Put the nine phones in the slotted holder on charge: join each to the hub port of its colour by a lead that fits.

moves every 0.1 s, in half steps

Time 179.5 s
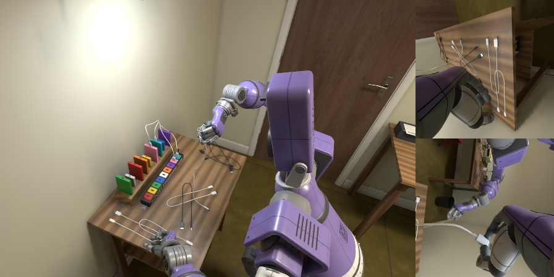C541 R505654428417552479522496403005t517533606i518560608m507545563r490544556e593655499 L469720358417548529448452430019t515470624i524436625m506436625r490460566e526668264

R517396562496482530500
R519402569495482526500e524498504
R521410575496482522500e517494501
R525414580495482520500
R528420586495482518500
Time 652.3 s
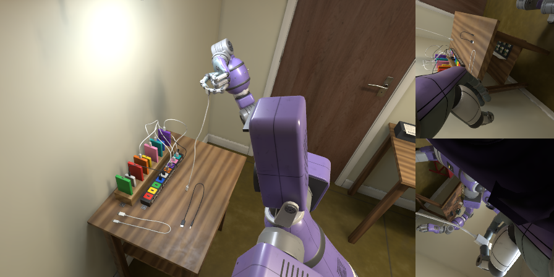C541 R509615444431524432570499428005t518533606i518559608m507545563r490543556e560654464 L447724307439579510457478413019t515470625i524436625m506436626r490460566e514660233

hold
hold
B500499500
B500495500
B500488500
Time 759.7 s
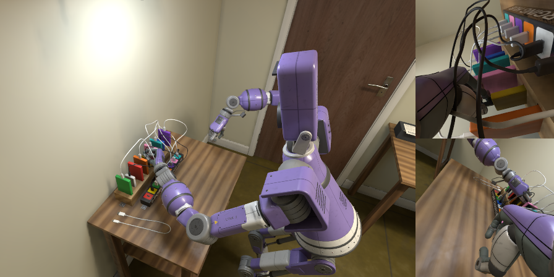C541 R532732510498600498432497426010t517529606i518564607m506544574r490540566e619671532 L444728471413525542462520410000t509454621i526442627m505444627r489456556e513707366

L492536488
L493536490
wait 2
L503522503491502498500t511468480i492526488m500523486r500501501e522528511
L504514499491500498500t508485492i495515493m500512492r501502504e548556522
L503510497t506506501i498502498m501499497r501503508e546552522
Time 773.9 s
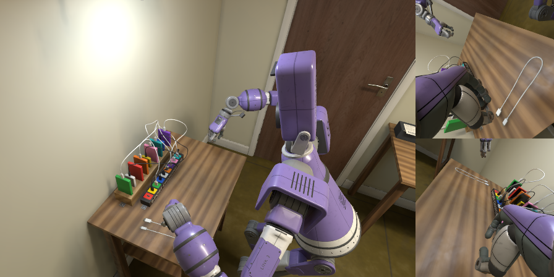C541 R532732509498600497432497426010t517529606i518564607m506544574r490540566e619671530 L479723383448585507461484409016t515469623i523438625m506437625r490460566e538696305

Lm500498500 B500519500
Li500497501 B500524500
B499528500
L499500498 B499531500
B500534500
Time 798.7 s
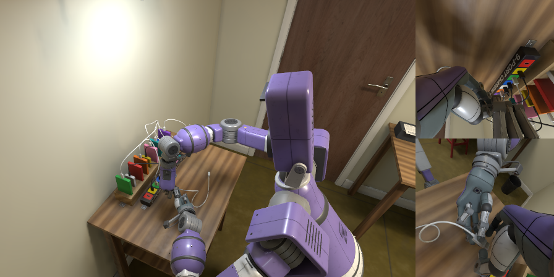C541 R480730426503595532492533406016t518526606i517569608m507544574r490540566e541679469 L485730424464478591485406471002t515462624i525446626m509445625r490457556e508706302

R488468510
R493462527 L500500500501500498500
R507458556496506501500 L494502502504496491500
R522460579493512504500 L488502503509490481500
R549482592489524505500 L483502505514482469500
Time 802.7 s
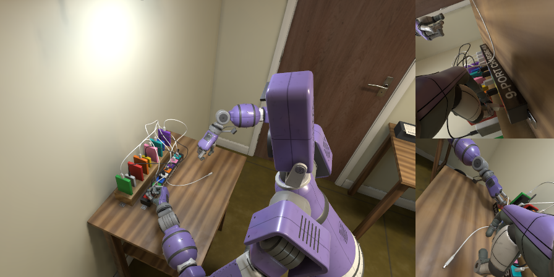C541 R518732477497600498432497426016t518526606i517569608m507544574r490540566e606675498 L454744429416528547454508412000t518462624i524447626m507450623r490457555e517723321

L498514501489500474500i496522490
L488512503484500465500i494520490e489496522
L490514501486500473500
L497518497492500486500
L501518496
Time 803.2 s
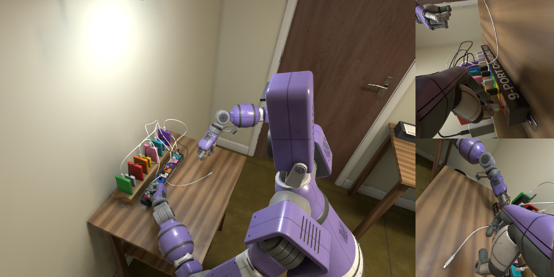C541 R518732477497600498432497426016t518526606i517569608m507544574r490540566e606676498 L453744430423545544455510411000t517463625i525448626m508450623r490457555e515722324

hold
L501518496
L501512496
L501508496
L501502496
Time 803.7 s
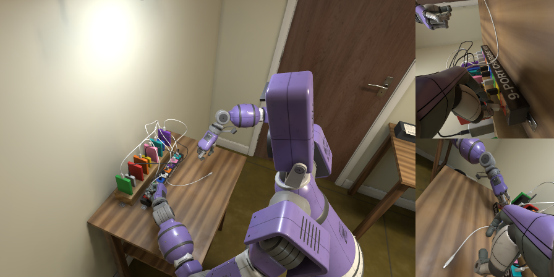C541 R518732477497600498432497426016t518526606i517569608m507544574r490540566e606676498 L453744430423546544455510411000t518462624i525447626m508450623r490457555e515722324

R500500500 L501498496
L501494498
L500490500t502466484i494519492m497511495
L501488502t500473488i495516493m498507497
L500490500
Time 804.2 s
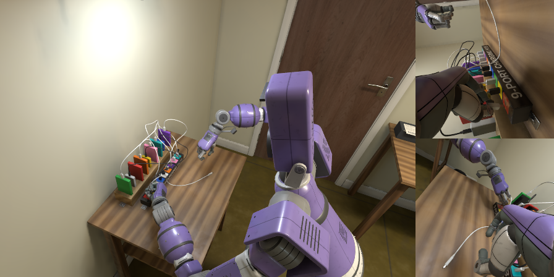C541 R518732477497600498432497426016t518526606i517569608m507544574r490540566e606675498 L453742430423547544455510411000t518461624i526446627m507452622r490457555e515722324

L500494500i494517493m499506497
hold
hold
hold
hold
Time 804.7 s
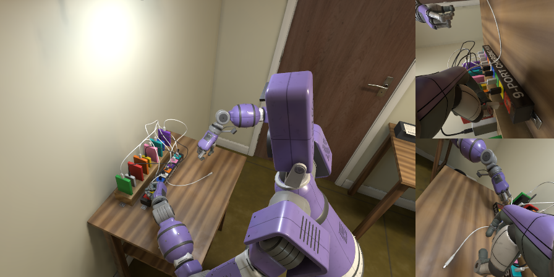C541 R518732477497600498432497426016t518526606i517569608m507544574r490540566e606675498 L453742430423547544455509411000t518461624i522444627m506454621r490457555e515722324

hold
hold
L501502502502496499500
L502502501501492498500
L502504501503490497500
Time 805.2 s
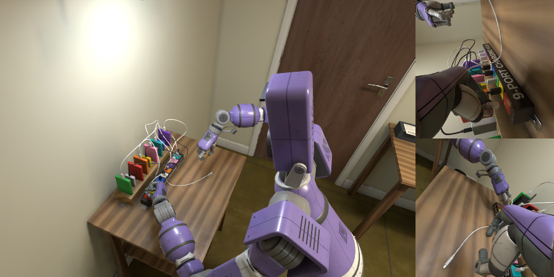C541 R518732477497600498432497426016t518526606i517569608m507544574r490540566e606675498 L453742430422547542458511410000t518461624i522444627m506455621r490457555e517723325

L502504499503488497500
L502504499503488497500
L502504499501490498500
L500502500500494500500
hold
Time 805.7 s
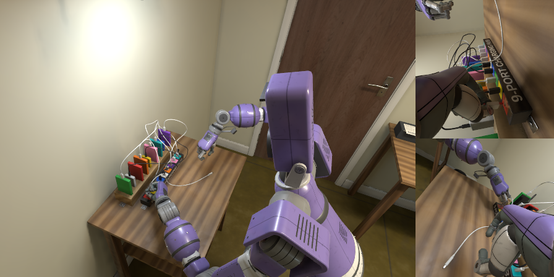C541 R518732477497600498432497426016t518526606i517569608m507544574r490540566e606675498 L453743430420548536466513407000t518461624i522444627m506455621r490457555e522727328

hold
hold
L500498500495502497500
L500496500491506496500
L498498499
L499506498497502497500
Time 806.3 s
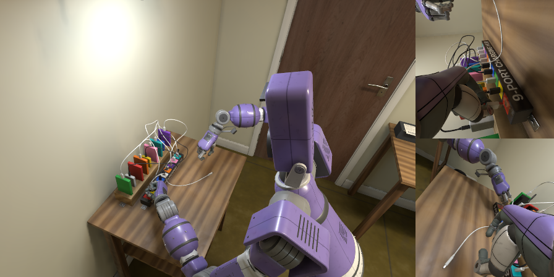C541 R518732477497600498432497426016t518526606i517569608m507544574r490540566e606675498 L453742430421550536463510407000t518461624i522444627m506455621r490457555e520726328

L500510500
L502510499
L504508499
L507506496
L507502496497500497500
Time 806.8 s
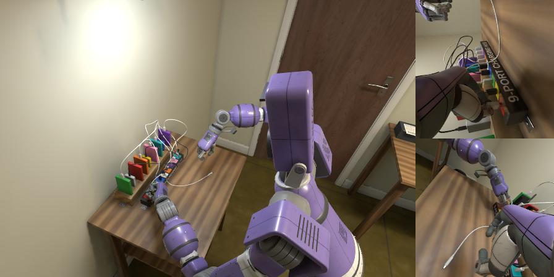C541 R518732477497600498432497426016t518526606i517569608m507544574r490540566e606675498 L454744429422551536463510407000t518461624i522444627m506455621r490457555e520726328

L503502497495500489500
L492502502489500476500t501470486i498521491m499505498r500500501
L485504506486500466500t502467484i497523490m499506497
L487504506489500474500t502464481i497525489m499508496
hold
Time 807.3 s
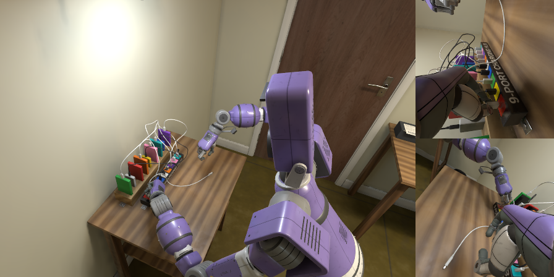C541 R518732477497600498432497426016t518526606i517569608m507544574r490540566e606675498 L453744430432566532465509407000t518459624i524443627m505456621r490457556e515722332

hold
hold
L497506497t504463478i492527487m499509494
L496508495t504461476i492529486m499510493
L495512495t504460475i491529486
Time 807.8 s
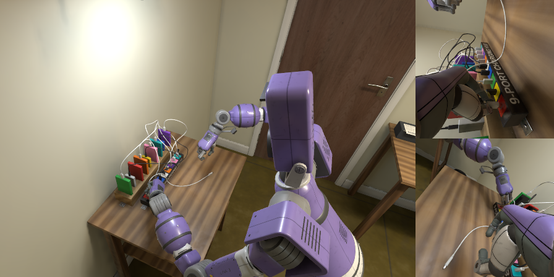C541 R518732477497600498432497426016t518526606i517569608m507544574r490540566e606676498 L453744430433567532465510407000t517458624i525443627m506456620r490457556e514722332

L494516493m499510493
L494520493
L496522493
L495524491
L493526491
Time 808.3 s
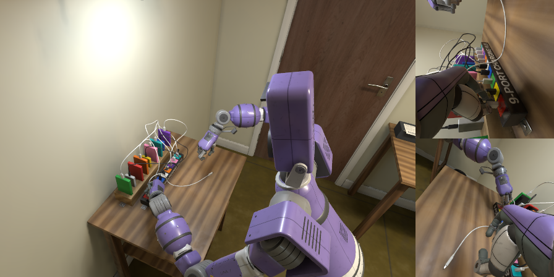C541 R518732477497600498432496426016t518526606i517569608m507544574r490540566e606675498 L453745430433567533465511407000t517457623i526443627m505456620r490457556e514722332

hold
L496528493
hold
hold
L496520495t504465480i491527488m499508496
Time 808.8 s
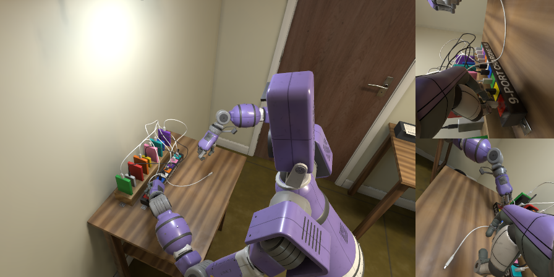C541 R518732477497600498432496426016t518526606i517569608m507544574r490540566e606676498 L453745430433567533465511407000t517457623i526443627m505456620r490457556e515722331

L497514497t503468482i492526489m500507497
L498508499t503470484i492525490m500506497
L500504500t502471485i492524490m500506497
Lt502479490i495518493m501501499r500501502
Lt500496497i498504497m501492502r500501505
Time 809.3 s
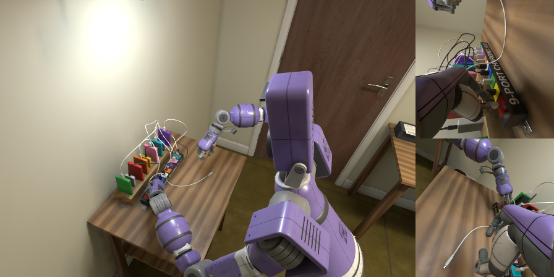C541 R518732477497600498432497426016t518526606i517569608m507544574r490540566e606676498 L453745430433568532465509407000t516457623i526443628m505455621r490458557e514722332

Lt499508500i498496498m501484504r500502509
L497504497t498511501i499494499m501483505r500502509
Lt498511502i498498498m501482506r500501507
Lt499505501i497502498m502485505r500500502
Li497505497m502488504
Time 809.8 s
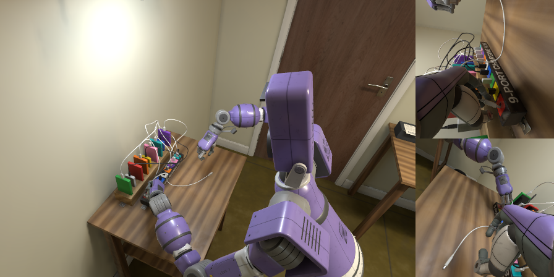C541 R518732477497600498432497426016t518526606i517569608m507544574r490540566e606675498 L453745430433568531465509407017t515468624i525434626m506438625r490460567e514722332

Li497506498m502491503r500500499
Li498507498
Li498508498m502495502
Li498508498
Li498508498m502498501
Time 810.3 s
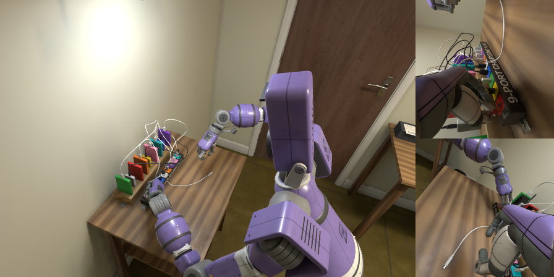C541 R518732477497600498432497426016t518526606i517569608m507544574r490540566e606675498 L452745430433568531465509407016t515468624i524439624m506434627r490460566e514722332

Li498506499m502499500
Lm501501499
Lm500503499
Li500498501m500504499
Li501496502m500505499
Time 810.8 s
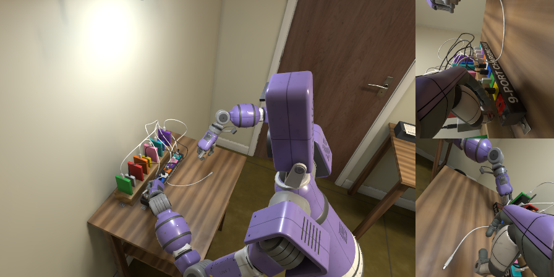C541 R518732477497600498432497426016t518526606i517569608m507544574r490540566e606675498 L452745430433568531465509407013t515468624i522445623m507434627r490460566e514722332

Li501495502m500505498
Li501494502m500506498
Li501494502m500506497
Li501493502m500507497
Li501493502
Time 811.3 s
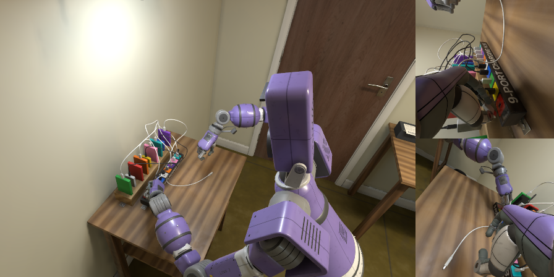C541 R518732477497600498432497426016t518526606i517569608m507544574r490540566e606675498 L453745430433568531465509407014t515468624i524442625m507436626r490460566e514722332

Li500493501m500507497
Li500494501
Li500494501m500507497
Li500498501m500503499
hold
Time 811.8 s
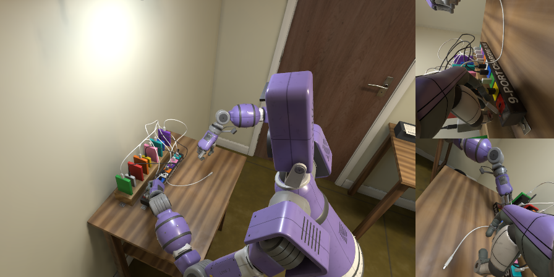C541 R518732477497600498432497426016t518526606i517569608m507544574r490540566e606675498 L453745430433568531465509407014t515468624i524434627m506443623r490460566e514722332

Li500504499m500499501
Lm500498501
Li499504499m500497502
L495500497i499503499m500497502
L493502496i499504499m500496502
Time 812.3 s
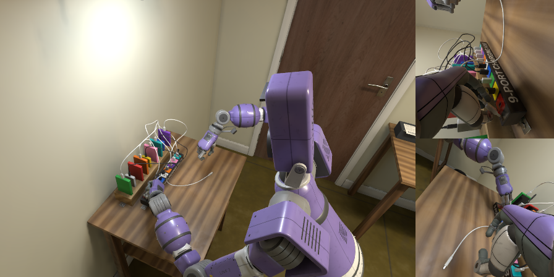C541 R518732477497600498432497426016t518526606i517569608m507544574r490540566e606675498 L452745429433568531465509407014t515468624i524437626m506442625r490460566e514722332

L491504496
Lt501499500i500504499m500497501
L498502499
Li500499500
L500500500t500495500i500503500m500506499
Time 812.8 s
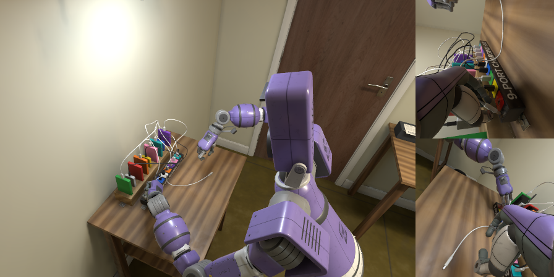C541 R518732477497600498432497426016t518526606i517569608m507544574r490540566e606675498 L451745429433568531465509407013t515467624i524440625m506438626r490460566e514721332

hold
Li500504500m500506499
Lt500501500i500504501m500499500
Lm500499500
Li500506500
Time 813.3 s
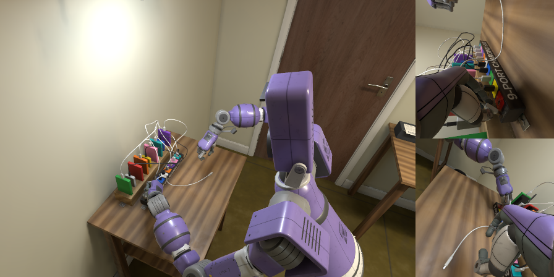C541 R518732477497600498432497426016t518526606i517569608m507544574r490540566e606675498 L451745429433568531465509407007t515466625i524445626m506442625r490460566e514721332

Lt501494499i499502499m500503499r500500499
Lt501490497i499503497m500505498r500500497
Lt501489497i499503497m500505498
Lt501489497i499504498m500505498r500500497
Lr500500497
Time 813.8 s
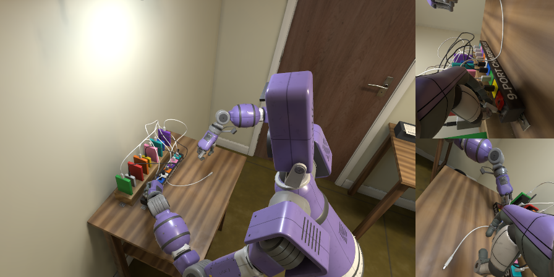C541 R518732477497600498432497426016t518526606i517569608m507544574r490540566e606675498 L451745429433568531465509407002t514462624i524445625m507444625r490460563e514721332

Lr500500497
Lr500500497
Lt502487495i498508497m499506497r500500497
L500498500t503486495m499507497
L502494499r500499497
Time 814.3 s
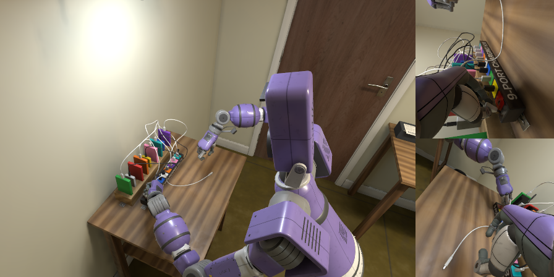C541 R518732477497600498432497426016t518526606i517569608m507544574r490540566e606675498 L451745429433568531465509407000t514461623i524445625m506446624r490460558e514721332

L504492501
L507490502
L509490502r500499499
L507492502i498509497r500498499
L504496501
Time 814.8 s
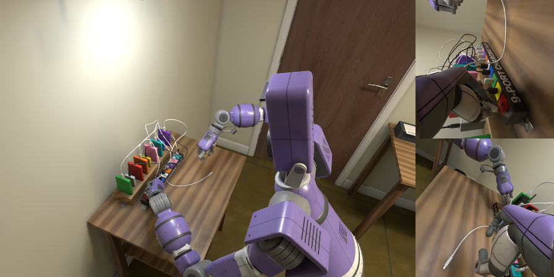C541 R518732477497600498432497426016t518526606i517569608m507544574r490540566e606675498 L453743429433568531465509407000t514460623i524445626m506447624r490457556e514721331

hold
hold
hold
Rt500499500 L500486500
L503474497499502502500
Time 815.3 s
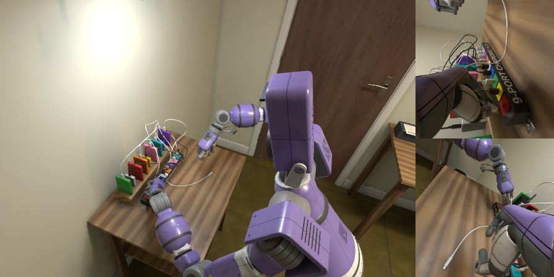C541 R518732477497600498432497426016t518525606i517569608m507544574r490540566e606676498 L453741429433567531465509407000t514460623i524445626m506448623r490457556e514721331

L515470494497506511500
R497498497 L532480487495510518500
R485494483504494499500 L547486481492516529500
R467486466507486496500e452506501 L556488476489520536500e522512454
R446478442512476492500 L559492473488522539500
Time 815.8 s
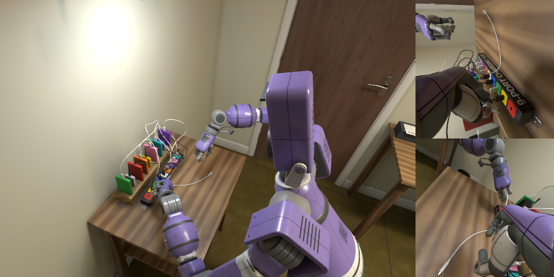C541 R514730472499600501437500422017t517525606i517569608m507544574r490540566e602676498 L463736425424553536453493412000t514460623i524445626m506448623r490457556e516722324

R431468426516468491500 L558492476488522539500
R422466416519464493500 L550490484488522539500t502485494i498510496m500504498
R419464411521462492500 L545490491488522539500
R416464407520462490500e354486452 L541490499488522539500
R415462405520460490500 L538492502489522541500t502487495
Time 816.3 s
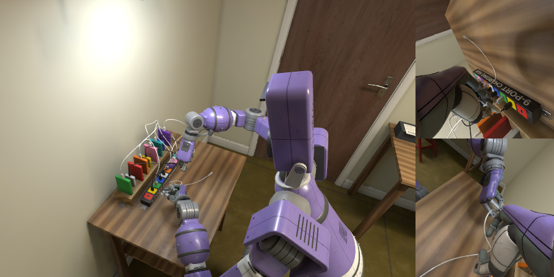C541 R494721451504598518466519408017t517525606i517569608m507544574r490540566e569678491 L475732423417530547445466424000t514460623i525445626m506448623r490457556e519723314

R419464411521462492500 L534490503490522540500i497509497
R427468419519466493500 L532490503490522538500t503486495
R442474433515474494500 L533490505490522538500t503485494i497510496m499505498
R457480450511480495500 L532490503488520539500t503487495i498510496m500504498
R478490473506488498500 L528492503490518532500t503485494i498511496m500505498
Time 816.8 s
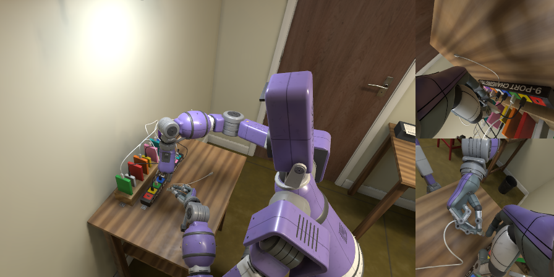C541 R478714434504595532491533406017t517525606i517569608m507544574r490540566e542671472 L483729424421507561448440439000t514459623i524445626m506448623r490457556e519721311

L521494502492514523500
L511496503496508514500
Lt502487495i497510496m499504498
hold
hold
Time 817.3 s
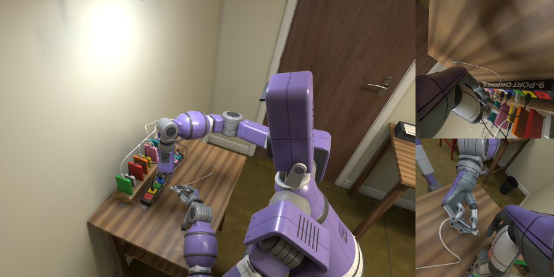C541 R478714434503594533492533406017t517525606i517569608m507544574r490540566e541671471 L486728425424502564450435443000t514459623i524445626m506448624r490457556e518720310

hold
hold
hold
hold
hold
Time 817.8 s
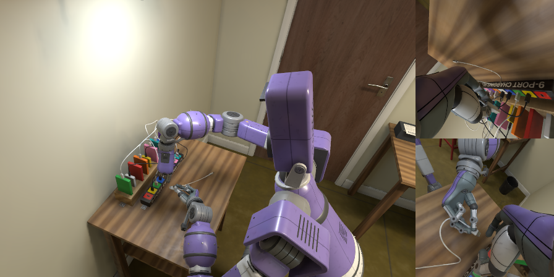C541 R478714434503595532492533406017t517525606i517569608m507544574r490540566e541671471 L486728425424502564450435443000t514459623i524445626m506448624r490457556e518720310

hold
hold
hold
hold
hold
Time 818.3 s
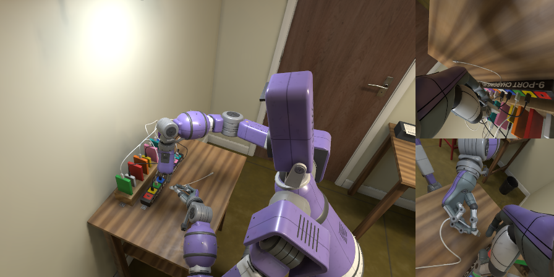C541 R478714434503595532492533406017t517525606i517569608m507544574r490540566e541671471 L486728425424502564450435443000t514459623i524445626m506448624r490457556e518720310

hold
hold
hold
hold
hold
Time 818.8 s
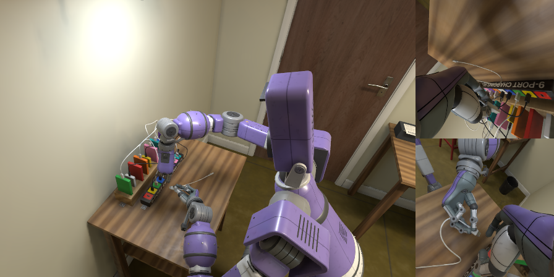C541 R478714434503595532492533406017t517525606i517569608m507544574r490540566e541671471 L486728425424502564450435443000t514459623i524445626m506448624r490457556e518720310

hold
hold
hold
hold
hold
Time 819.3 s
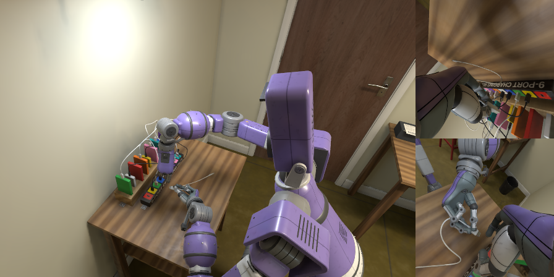C541 R478714434503595532492533406017t517525606i517569608m507544574r490540566e541671471 L486728425424502564450435443000t514459623i524445626m506448624r490457556e518720310

hold
hold
hold
hold
hold
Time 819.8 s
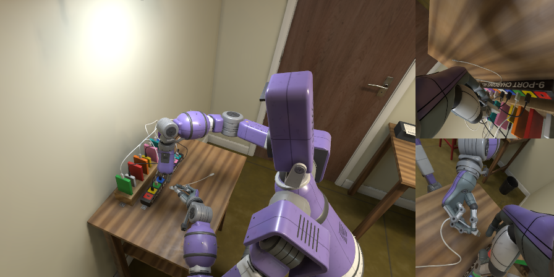C541 R478714434503595532492533406017t517525606i517569608m507544574r490540566e541671471 L486728425424502564450435443000t514459623i524445626m506448624r490457556e518720310

hold
hold
hold
hold
hold
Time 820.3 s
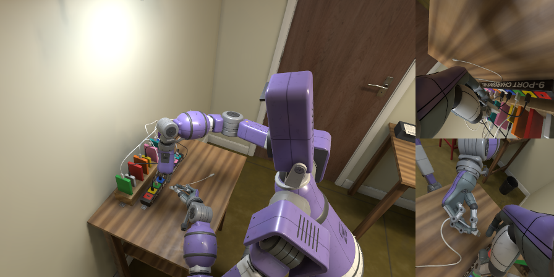C541 R478714434503595532492533406017t517525606i517569608m507544574r490540566e541671471 L486728425424502564450435443000t514459623i524445626m506448624r490457556e518720310

hold
hold
hold
hold
hold
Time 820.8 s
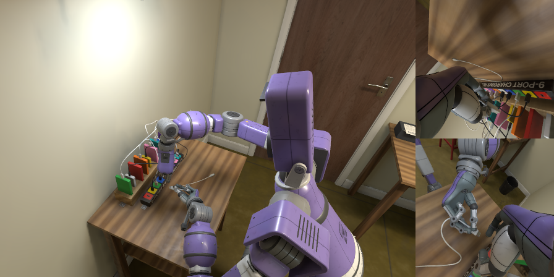C541 R478714434503595532492533406017t517525606i517569608m507544574r490540566e541671471 L486728425424502564450435443000t514459623i524445626m506448624r490457556e518720310

hold
R496514485501504502500
R493530469501508504500
R496550455504510505500
R499558459504512505500
